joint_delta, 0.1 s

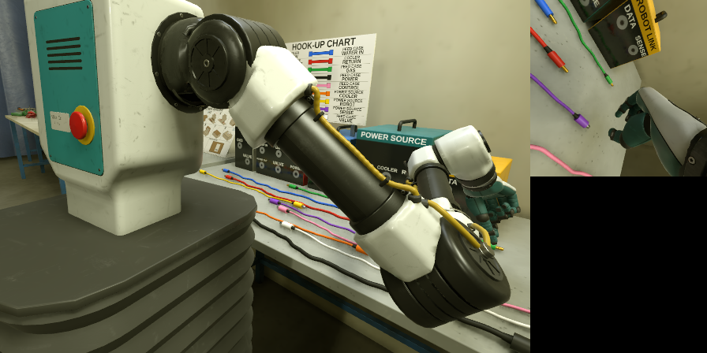R joints 7 49 108 16 -77 14, 458 -524 100, -7 -42 -91, 99 -17 0, 13, tips 15 27 125, 15 66 126, 6 44 74, -10 40 66, -22 39 60. Torso joints 319. Base. Camera -285 -423 377, 81 51 -28, 54 -84 3

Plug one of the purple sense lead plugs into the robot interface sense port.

R471484495471518521501t500500500i500500500m500500499r500500500l500500500 B500500500
